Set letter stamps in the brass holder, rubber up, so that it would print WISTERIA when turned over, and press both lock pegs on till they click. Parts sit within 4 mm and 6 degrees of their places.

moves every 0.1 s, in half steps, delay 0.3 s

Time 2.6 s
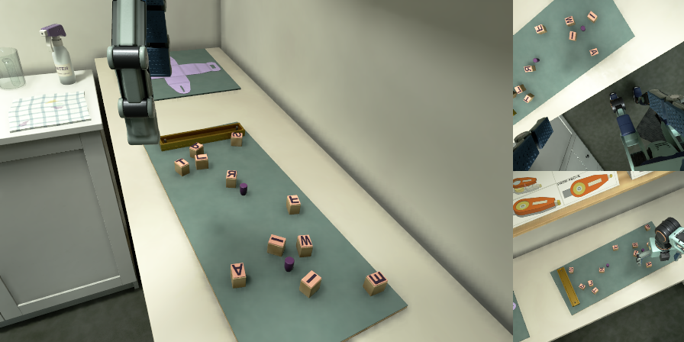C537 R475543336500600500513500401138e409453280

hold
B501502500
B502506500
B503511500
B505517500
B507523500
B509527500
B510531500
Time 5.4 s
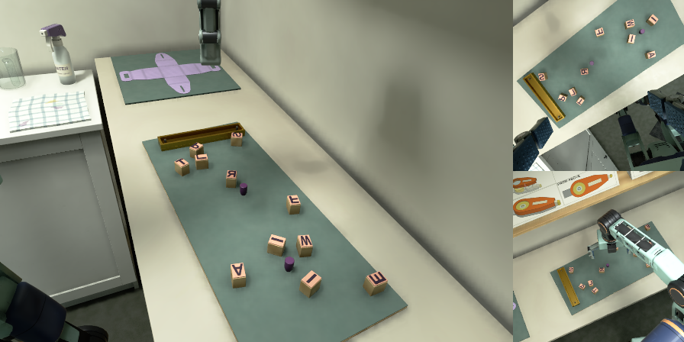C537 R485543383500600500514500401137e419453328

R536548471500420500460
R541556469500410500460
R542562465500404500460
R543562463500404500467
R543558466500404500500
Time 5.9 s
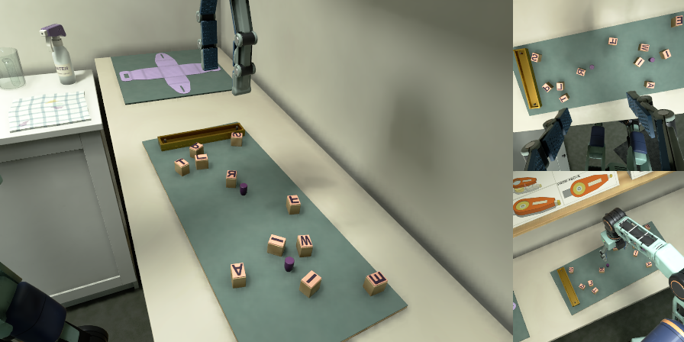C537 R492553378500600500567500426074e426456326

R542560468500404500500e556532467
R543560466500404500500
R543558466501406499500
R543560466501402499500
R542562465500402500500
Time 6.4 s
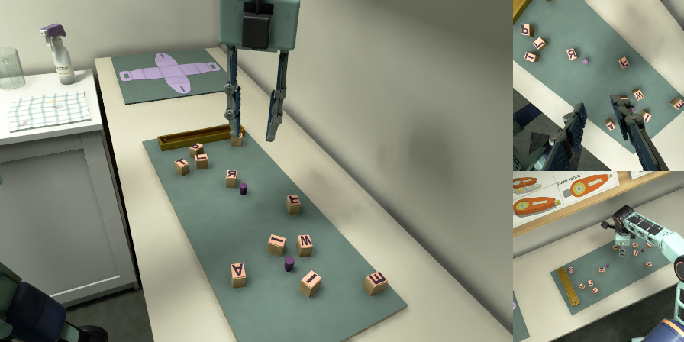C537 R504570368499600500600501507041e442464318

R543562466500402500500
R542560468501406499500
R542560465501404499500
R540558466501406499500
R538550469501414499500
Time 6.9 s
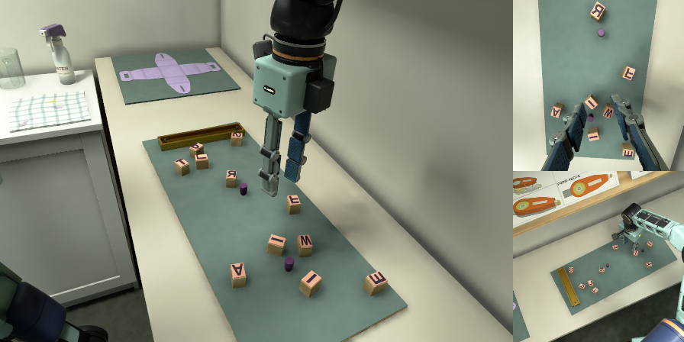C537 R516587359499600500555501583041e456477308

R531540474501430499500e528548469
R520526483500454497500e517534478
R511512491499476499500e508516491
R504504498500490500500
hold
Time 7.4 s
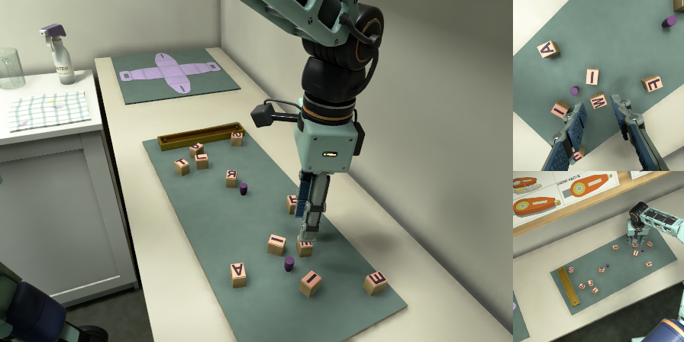C537 R525599352500600500488500599041e464491300

hold
hold
R497504503
R499512504
R499520504
R499526504
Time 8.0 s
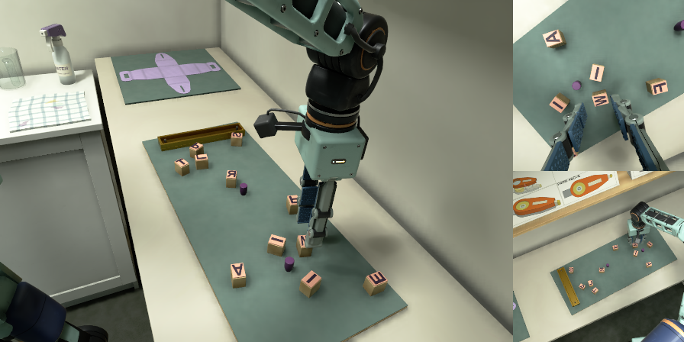C537 R525600351500600500484500599041e465492300

R499530501
R500528500
R500520500
R500510500
R500504500
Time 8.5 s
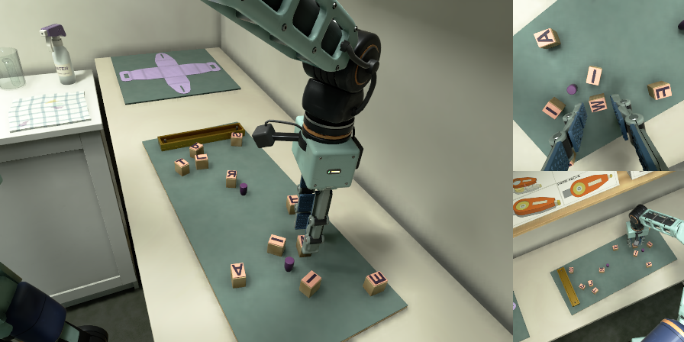C537 R525606352499600500484500599041e467495301

hold
R500500500501500499460
R500500500
hold
hold
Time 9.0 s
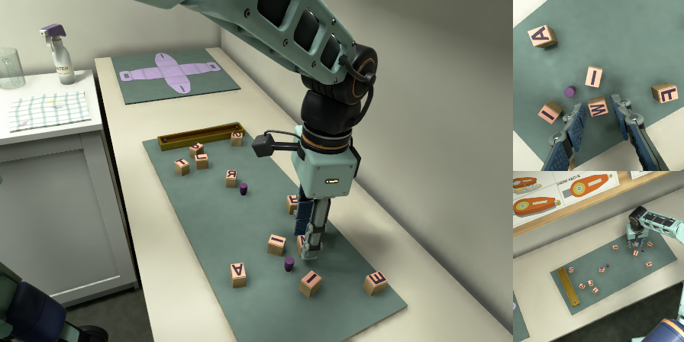C537 R525608352500600500484500599041e467495300

hold
hold
hold
hold
R500492500
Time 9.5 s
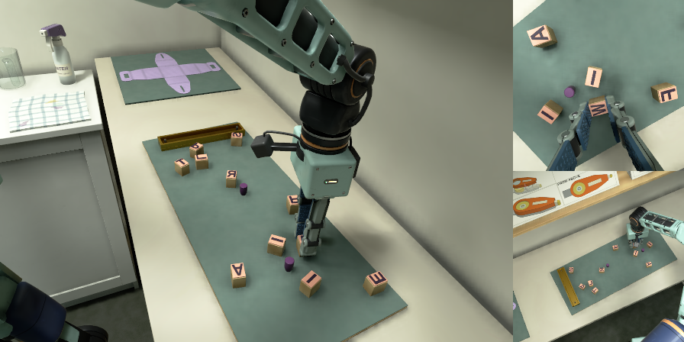C537 R525608352500600501484499599025e467495300

R500484500
R500470500
R499462501500502500500
R495456512500510500500
R489456525499520501500
R479460551499544501500
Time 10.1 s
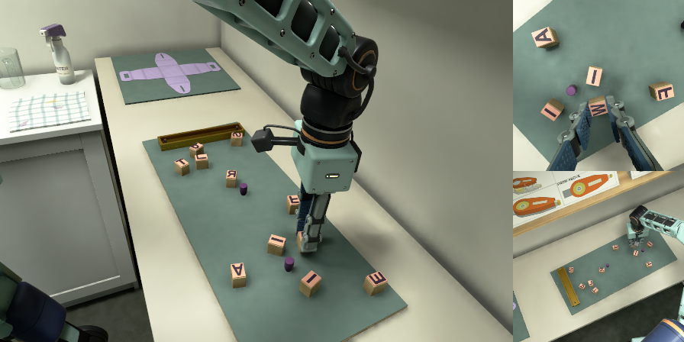C537 R525603352500600501484499599025e465492300

R469468574500568500500
R459480595500584500500
R454490603500592500500
R454498606500594500500
R454498609500596500500
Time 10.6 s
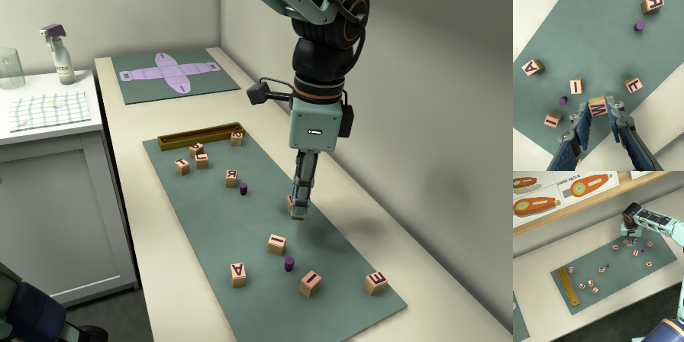C537 R519593365500600501525499597025e462484312

R455500605500596500500e488494580
R454500606500598500500
R454500606500598500500
R454500606501596499500
R454500606501596499500
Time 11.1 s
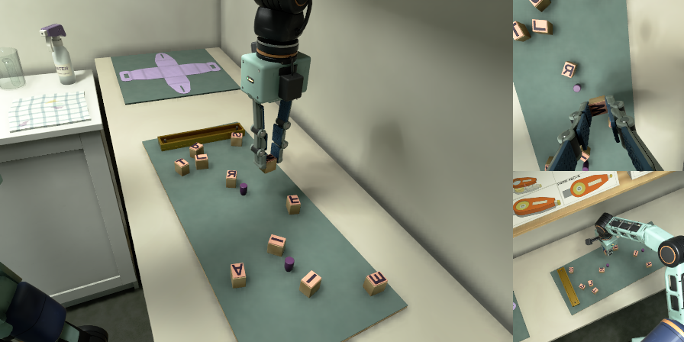C537 R507593394500600500591500541025e458481336

R454500606501596499500
R455504605500596500500
R455510605501596499500
R459518595501586499500
R465522579501572499500
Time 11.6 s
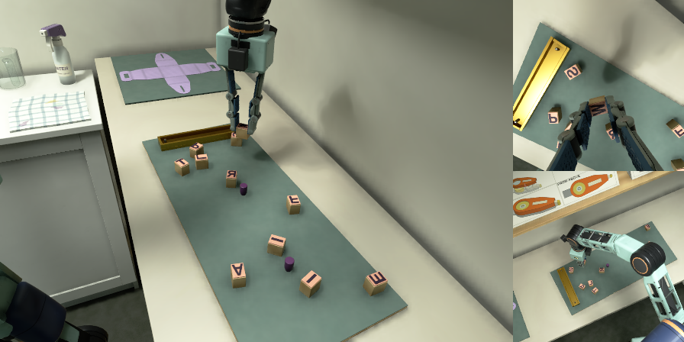C537 R494593423500600500589500454025e451484359

R479518551503548500500
R490512526503526500500
R498504509
R499502501
R499500499500500500500
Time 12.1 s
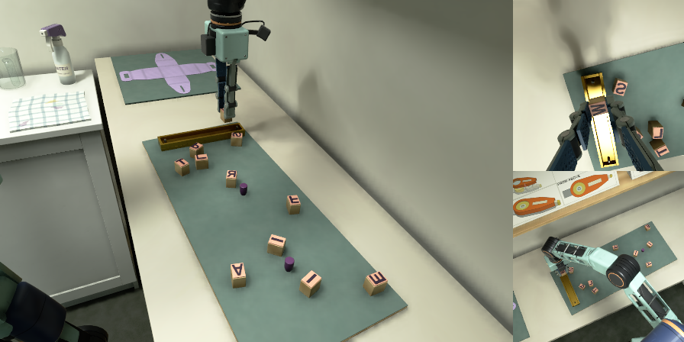C537 R485597443500600500544500410025e445490374

hold
R501500501
R507502501
R510502501
R511502499499502501500
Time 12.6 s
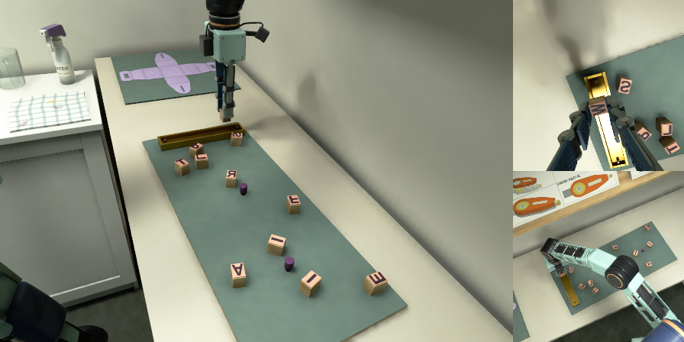C537 R485598444500600500541500409025e445491374

R511504499
R510512501
R504518501
R501522501
R500524500
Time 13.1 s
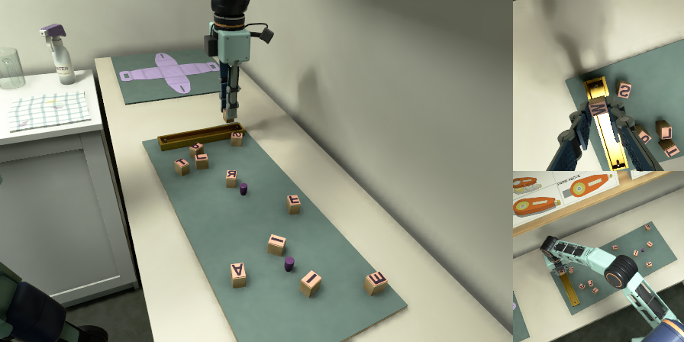C537 R487598444499600500541500409025e446493375

R499522499
R500518500
R500512500
R500508500
R500504500
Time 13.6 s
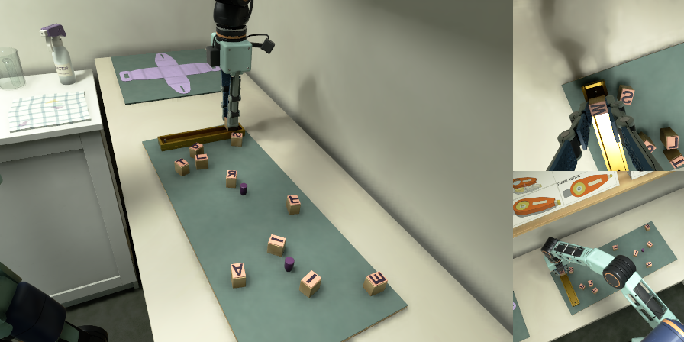C537 R488604444499600500541500409025e448496376

hold
hold
R500500500
hold
hold
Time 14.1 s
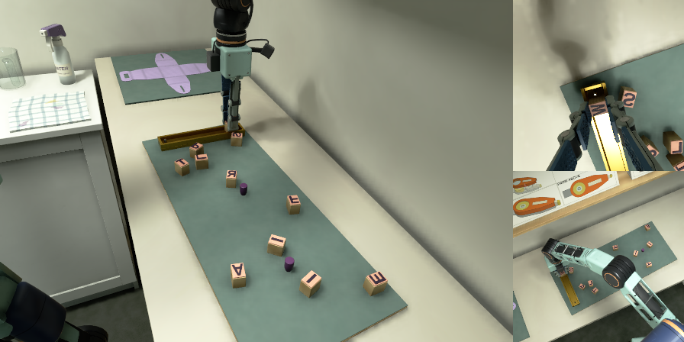C537 R488606444499600500541500409025e448497376

R500500500500500500510
R500500500500500500506
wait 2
R500496500
R500490500
R500480497500502500500
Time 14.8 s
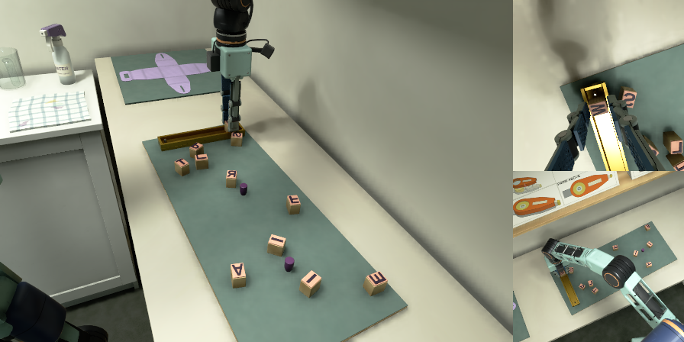C537 R488606444499600500541500409031e448497376

R501470493
R507466474500508500511
R517464448500516500500
R529470419500526500500e506452444
R533480399500532500500
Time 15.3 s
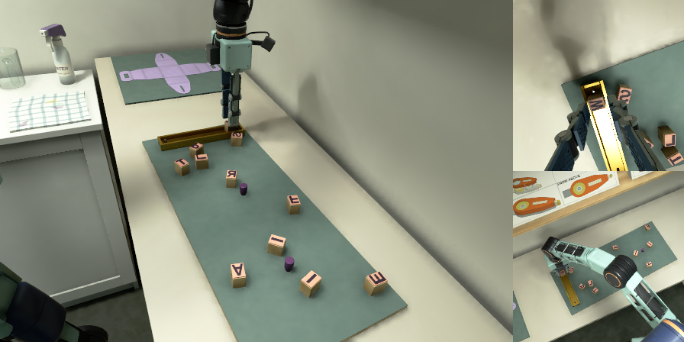C537 R488601443499600500539500408031e447494375

R537490386499534501500
R538496381499536501500
R538500381500538500500
R537500383500536500500
R538498384499536501500
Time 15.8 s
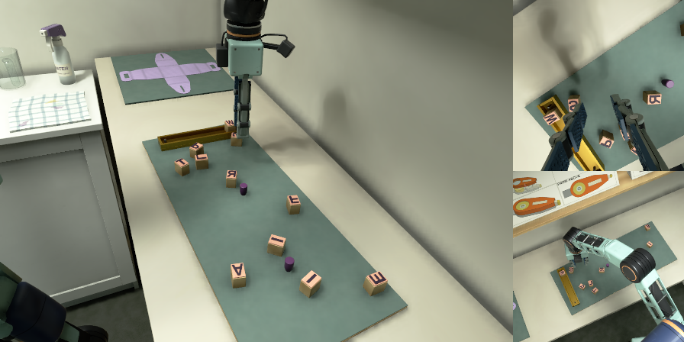C537 R496595418500600500513500401042e448482361

R538500384499536501500
R539500380497538500500
R538498381499536499500
R537500386500536500500
R537500383499536501500
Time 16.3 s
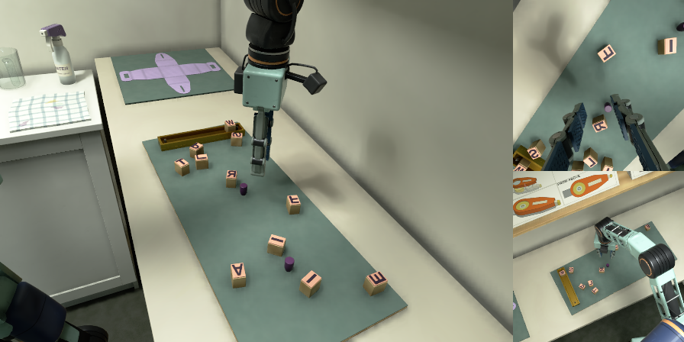C537 R507595386500600501478501402042e448474346

R538502381499536501500
R540508383499536499500
R536514390499534499500
R532520403499532499500e522516460
R523522429500524500500
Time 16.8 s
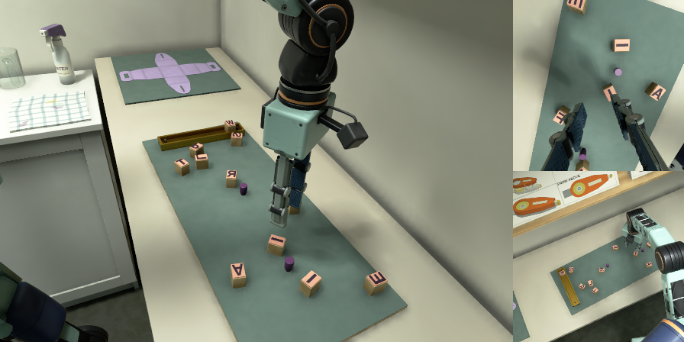C537 R518596351500600501444500417042e451472332

R513516458500512500500
R506506481499506499500
R502502494
hold
hold
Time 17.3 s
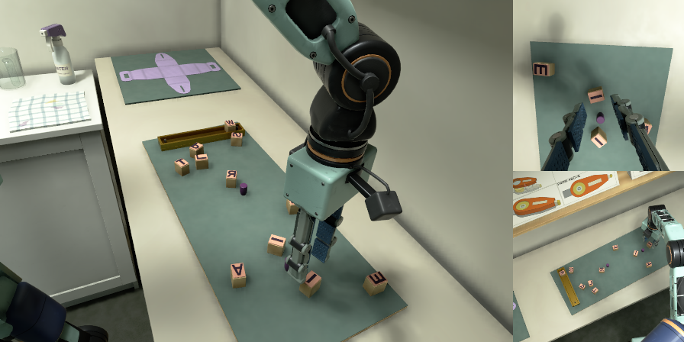C537 R524600334500600500429500429042e455476325

hold
R501504501
R503512503
R503520503
R501524501500498500500
R500526500
R500526500
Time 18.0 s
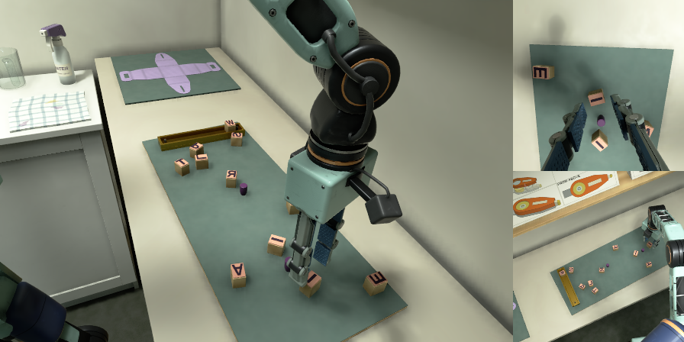C537 R524602334500600500429500429042e456477325

R500518500
R500510500
hold
hold
R500500500500500500460
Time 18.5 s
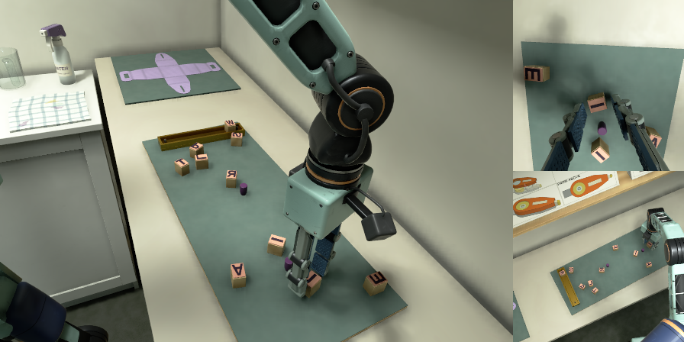C537 R525608334500600500430500429042e459480326

R500500500500500500460
R500500500500500500460
R500500500500500500466
hold
hold
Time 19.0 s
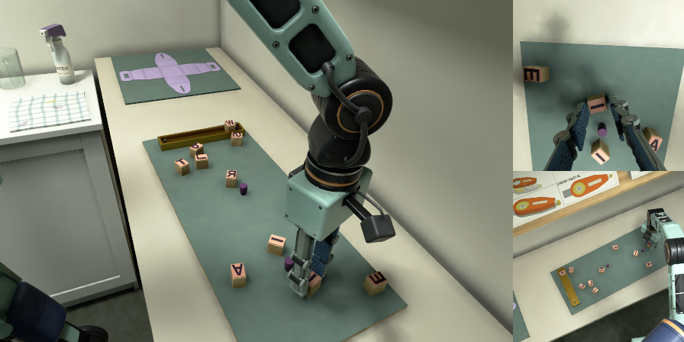C537 R525608334500600500430500429025e459480326

hold
hold
R500492500
R500482500
R500470500
R500462503
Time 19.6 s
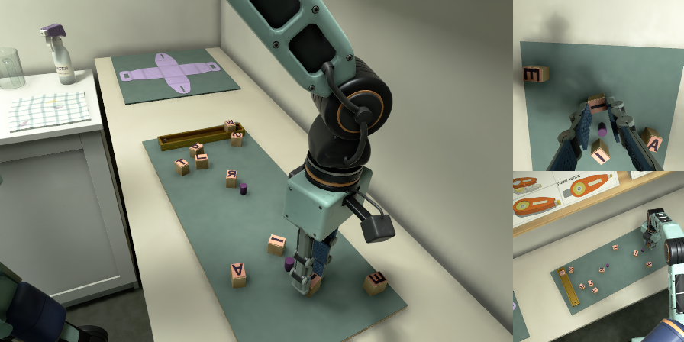C537 R525608334500600500430500429025e459480326

R495456512500496500500
R489456528500492500500
R475460558499482501500
R463468587499472501500
R454482606499466501500
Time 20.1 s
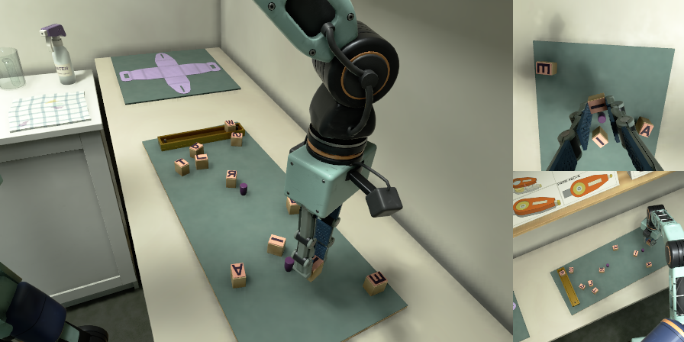C537 R523597337500600500432500427025e454474326

R449492618501460501500
R447498624501460501500
R447498624500460500500
R445500625500460500500
R447502624501460501500
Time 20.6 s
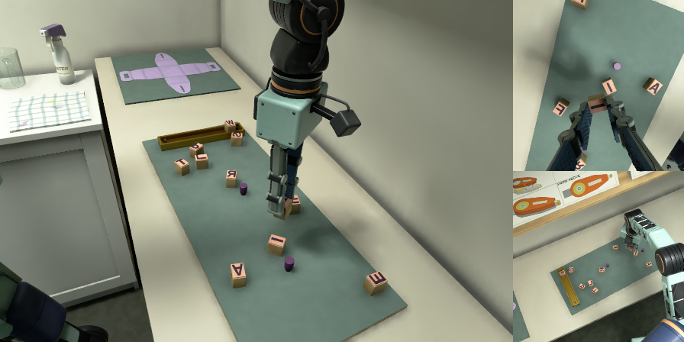C537 R511593365500600500459500409025e447470337

R448502622501460501500
R448500625503460500500
R449500621503460500500
R448500619500460500500
R448504622500462500500e500530554
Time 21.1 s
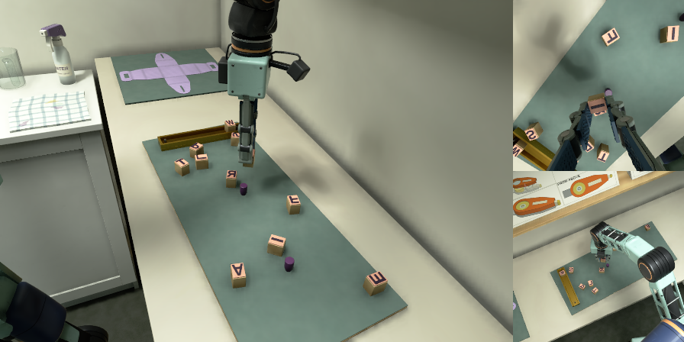C537 R498593396500600500492500400025e444471347

R448510622501462499500
R454518606503466500500
R462522589503470500500
R475520558503480500500
R488512532501490499500
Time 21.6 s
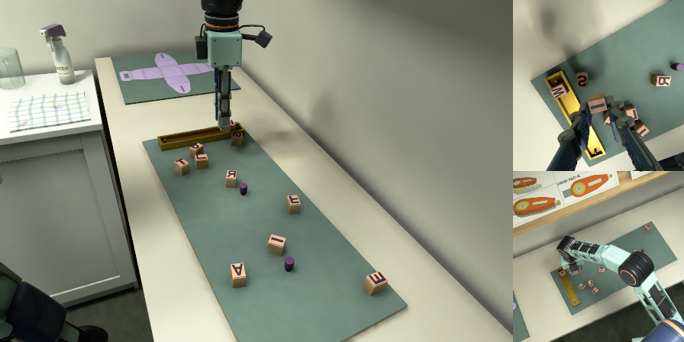C537 R482595431500600500531500405025e443481366

R496504510
hold
R500500500501500501500
hold
hold
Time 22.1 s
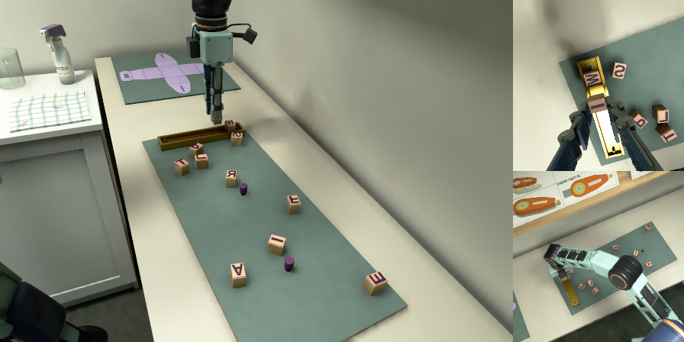C537 R479598440500600500541500409025e443485371

R507500501497500500500
R513502503
R513504506
R510506504
R509510502
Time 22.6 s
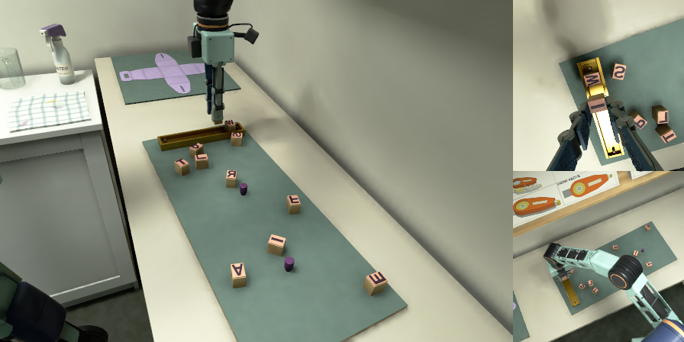C537 R480598440500600500541500409025e444487372

R504516501
R501522501
R500524500
R501522501
R501518501
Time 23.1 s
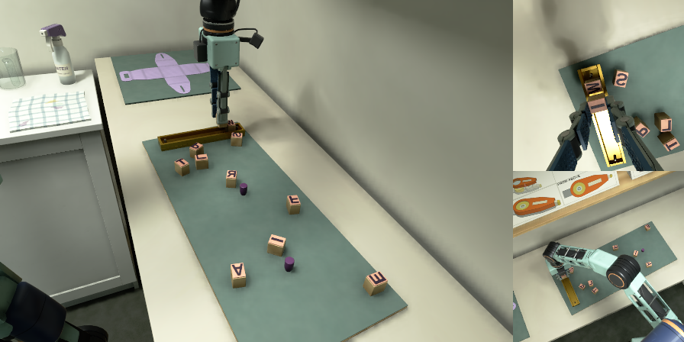C537 R482601441500600499541500409025e445489373

R501512501
R503508500
R503504500
hold
R500502500
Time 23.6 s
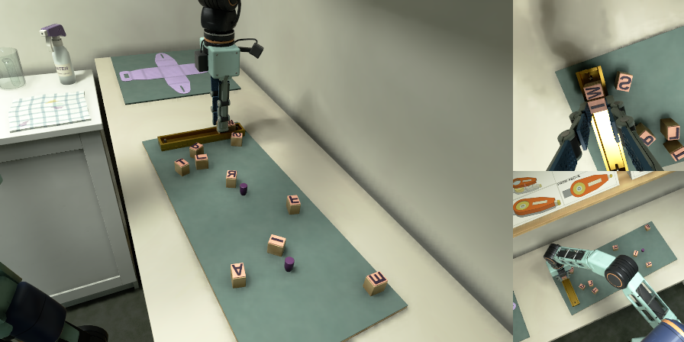C537 R482606441500600500541500409025e446492374

hold
hold
R500500500499500501512
hold
hold
hold
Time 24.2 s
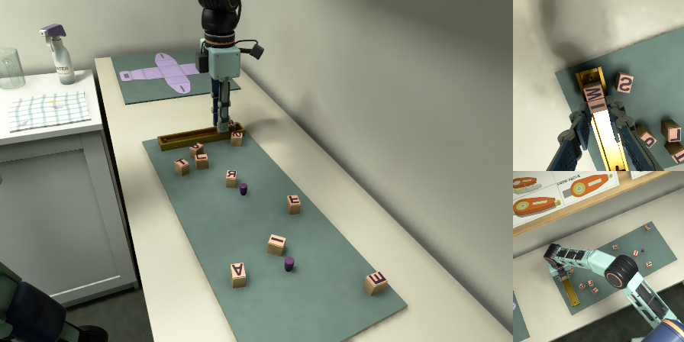C537 R482606441500600500541500409025e446492374

hold
R500494500
R500488500
R500480500500498500500
R501474499500494500505
R508474494500480500500
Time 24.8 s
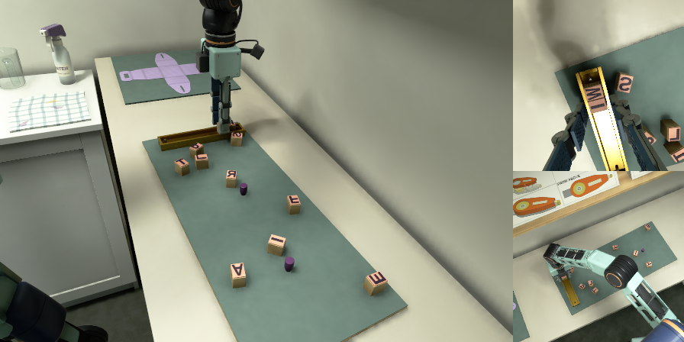C537 R482605441499600499541499409037e446492374

R513480488500460500500
R520488483501438501500
R524494479501422501500
R527500476500414500500
R527502476500412500500
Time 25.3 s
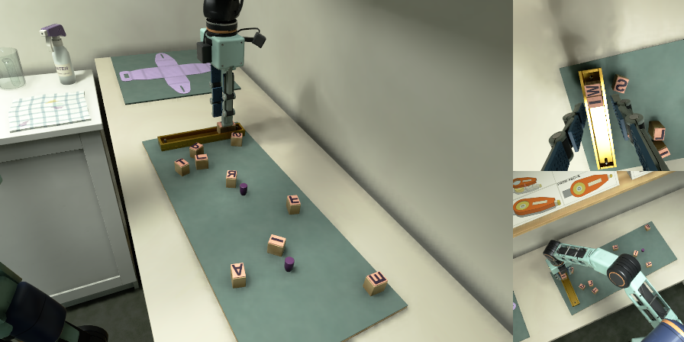C537 R484599440500600499559500420042e448490370

R524504479500422500500
R522506482500434500500
R513506488500456500500e520512483
R507504495500478500500
R501502499500490500500
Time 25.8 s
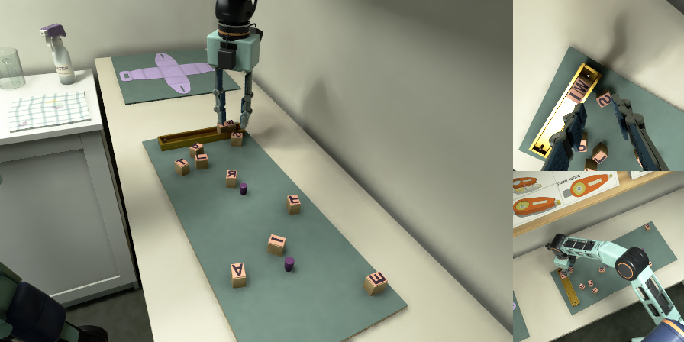C537 R491600433500600500599500483042e454491363

R500500500
hold
hold
R500506500500502500500
R500512500500504500500
